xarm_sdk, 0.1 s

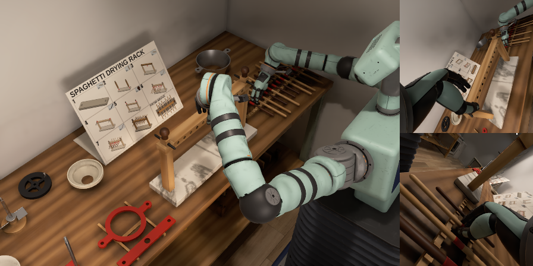R 572 -184 23, 1 11 -99, 4 99 11, 5, tips 13 33 104, 18 51 107, 4 51 107. L 440 331 386, 0 0 -100, -87 50 0, 35, tips 12 -16 105, 18 -63 105, 4 -63 105. Base. Camera -125 1042 1250, 44 -54 -72, -77 -64 1
right.set_servo_cartesian([571.9, -184.2, 22.9, 174.0, 0.0, 177.5])
right.set_gripper_position(58)
right.move_thumb(12.9, 32.8, 104.5)
right.move_index(18.4, 50.9, 106.7)
right.move_middle(3.7, 50.8, 107.3)
left.set_servo_cartesian([439.9, 330.8, 386.1, 180.0, -0.2, -119.8])
left.set_gripper_position(365)
left.move_thumb(12.2, -15.6, 104.7)
left.move_index(17.8, -62.7, 105.3)
left.move_middle(3.5, -62.9, 105.2)
base.move(0.0, 0.0, 0.0)

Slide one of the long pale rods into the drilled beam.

right.set_servo_cartesian([572.1, -183.6, 22.6, 174.0, 0.0, 177.5])
right.set_gripper_position(0)
right.move_thumb(13.1, 41.4, 101.6)
right.move_index(18.0, 47.6, 105.9)
right.move_middle(4.0, 47.7, 105.9)
left.set_servo_cartesian([440.0, 331.1, 386.0, 180.0, -0.2, -119.9])
left.set_gripper_position(363)
left.move_thumb(12.4, -14.8, 104.4)
left.move_index(18.3, -63.4, 105.7)
left.move_middle(2.9, -63.0, 105.8)
